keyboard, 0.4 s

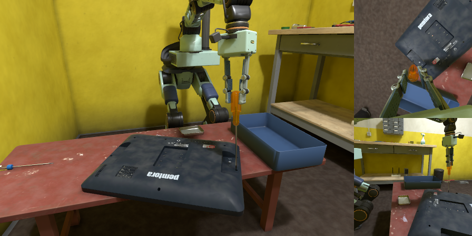R 175 174 636, 2 99 -16, -71 12 69, 32. Camera 443, 0 36 93, 100 1 0

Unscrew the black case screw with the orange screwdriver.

> a4 f1 w12 i1 e50 l8 x32
